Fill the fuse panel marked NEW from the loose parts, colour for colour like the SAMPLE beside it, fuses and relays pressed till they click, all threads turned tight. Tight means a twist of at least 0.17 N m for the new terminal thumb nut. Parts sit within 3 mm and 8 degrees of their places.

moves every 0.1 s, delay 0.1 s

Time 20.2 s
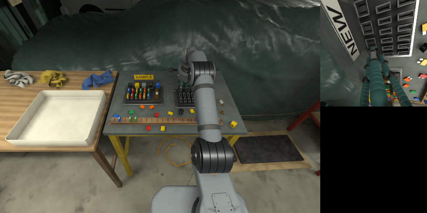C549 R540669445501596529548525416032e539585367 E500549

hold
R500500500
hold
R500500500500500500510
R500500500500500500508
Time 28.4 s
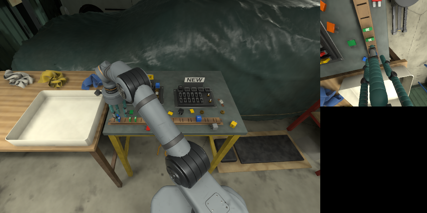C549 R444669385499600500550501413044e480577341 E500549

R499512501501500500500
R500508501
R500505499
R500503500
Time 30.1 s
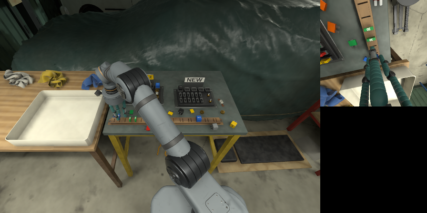C549 R445668386499600502549502413034e481576341 E500549

R542492522501500500500
R550499526
R552500527501500500500
R552500527501500499500
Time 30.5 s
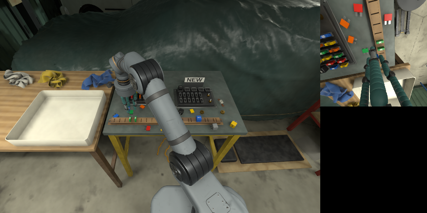C549 R462662394499600503550503413034e492571345 E500549

R552500527502500499500
R553500527
R552500527502500500500
R553500528
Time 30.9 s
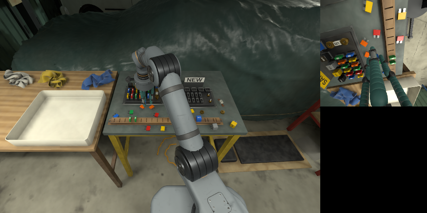C549 R484662406500600505550504413034e505570351 E500549

R552500527502501500500
R552500527
R552500528502500500500
R553501528
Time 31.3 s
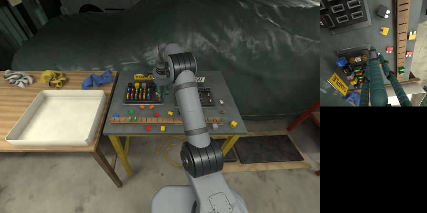C549 R507662417500600507549506413034e519572357 E500549

R552501528502500500500
R548503526502500500500
R542506523502500500500
R530507517
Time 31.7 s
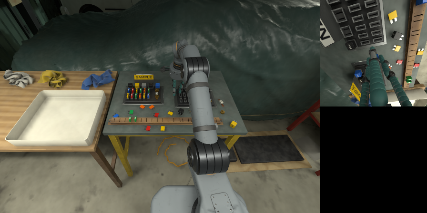C549 R529663429500600509549508413034e533580364 E500549

R518506511
R507503505
R501501502
hold
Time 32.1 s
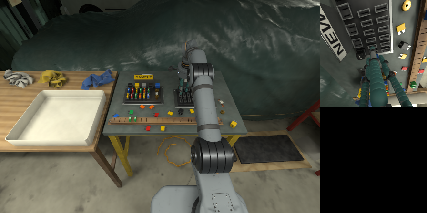C549 R539665433500600510549509413034e539588367 E500549

hold
hold
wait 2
R501501499
R502503499
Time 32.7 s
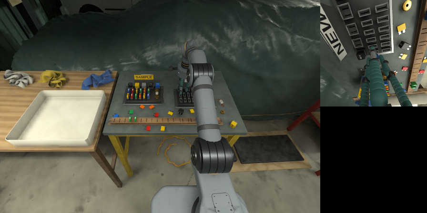C549 R538665434500599510549509413034e539588367 E500549

R502504499
R502505500
R501505500501500499500
R500505500
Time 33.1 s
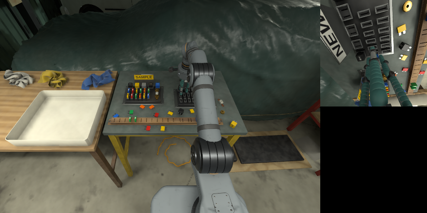C549 R539667433500599510549509414034e539588367 E500549

R499503500
R501502501
R501501501
R500501500
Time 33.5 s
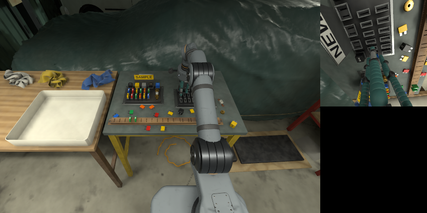C549 R539669433501599511549509414034e539587367 E500549

R499502500
R500503500
R501504501
R501505501
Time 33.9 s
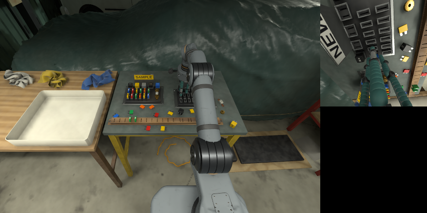C549 R539669434501599511549509414034e538587367 E500549

R501507501
R500508501
R500509501
R500511501
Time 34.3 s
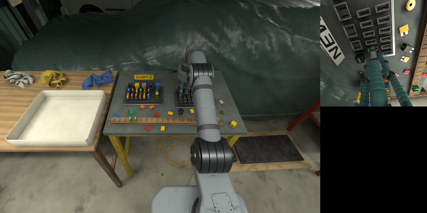C549 R539670434500599511549510414034e539588368 E500549

R500513502
R501516502499500500500
R500518502
R500520502
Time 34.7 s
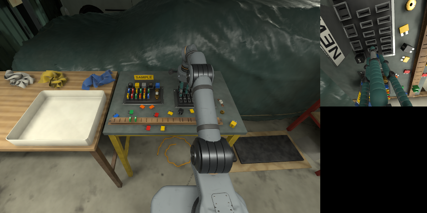C548 R539670435500599512549510414034e539589369 E500549

R500521502
R500503503500500500500
R500500501500500499500
hold
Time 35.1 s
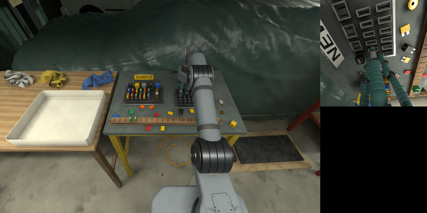C549 R539671434499599511549510413034e539590368 E500549

hold
hold
hold
R500500501500500500510
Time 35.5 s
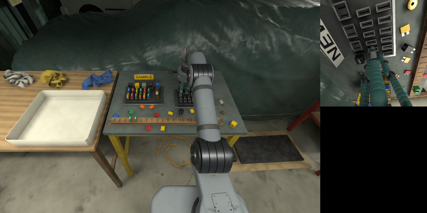C549 R539671434500599511549510413034e539589368 E500549

R501500500500500499507
hold
hold
hold
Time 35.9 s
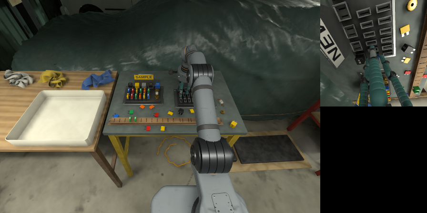C549 R539671434501599511549509413041e539589368 E500549

R499496499
R499489499
R498484497500498500500
R497484493501496499500
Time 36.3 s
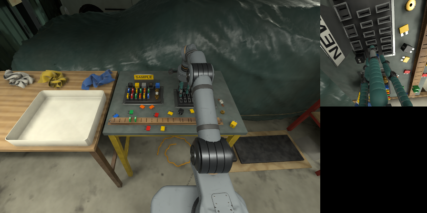C549 R539669434501599511549509414041e538587367 E500549

R493489487503490497500
R487495479504483494500e479461477
R482499473505477492503e472461471
R478500465506471489500e466462463
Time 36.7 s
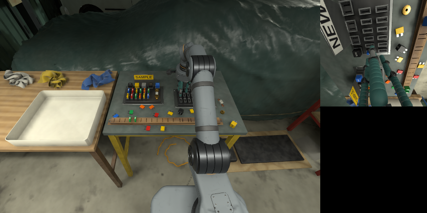C549 R536665428503599515562510422041e534575361 E500549

R476500459507467485500
R474500454507464482500
R474502456505465481500
R478509463503470483500
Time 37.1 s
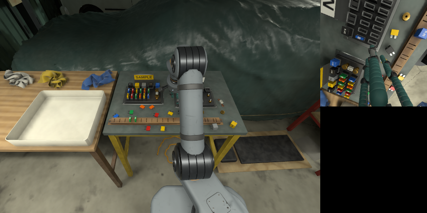C549 R526665413513594530592501460044e520559344 E500549

R481517470502474484500
R486522478501481487500
R491521487501488492500
R497515494500494495500
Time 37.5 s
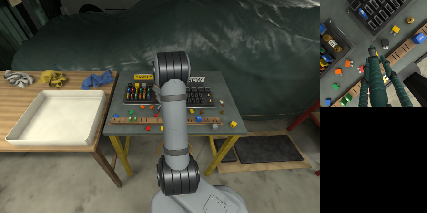C549 R518670399519589541598480498044e507559333 E500549

R501507498
hold
hold
hold
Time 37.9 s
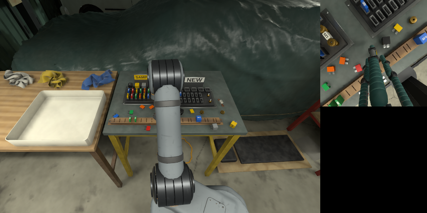C549 R517674398521588542597476503044e504562331 E500549

R500504502501501500500
R501507504501502501500
R502511505
R504513507500501500500
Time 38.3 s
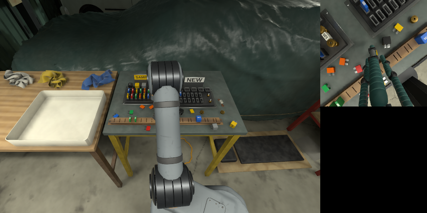C549 R517676399521588542597476501044e504564332 E500549

R503512506500501500500
R502507504
R500504502
R500503501
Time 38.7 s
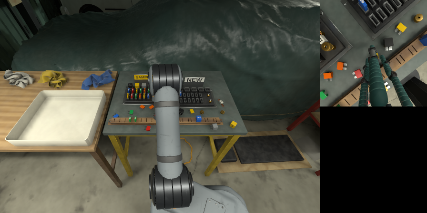C549 R518680401521588542597477500044e504568335 E500549

hold
hold
R501502500500500500490
hold
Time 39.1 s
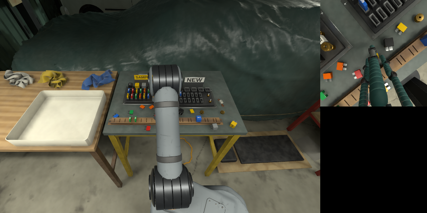C549 R518681401521588542597477500044e504568335 E500549

hold
hold
hold
R500501500500500500497
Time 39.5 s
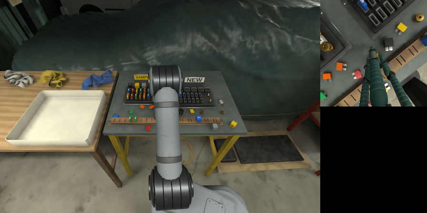C549 R518681401521588542597477500035e504569335 E500549

hold
hold
R500491500500502501500
R500483500500506503500
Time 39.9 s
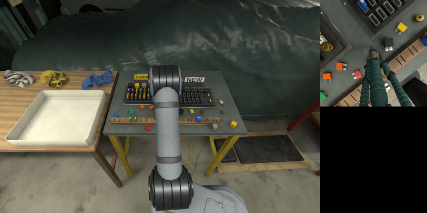C549 R518681401521588542597477500035e504569335 E500549

R500480499500515508500
R501485498501524513500
R501491497501533516500
R500497496500539518500
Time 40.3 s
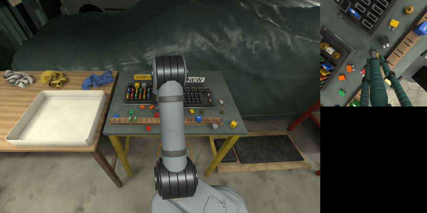C549 R518673400519590538596491473035e506561335 E500549

R500500496500541519500
R501500497500542518500
R501500497499543517500
R500500496498543516500
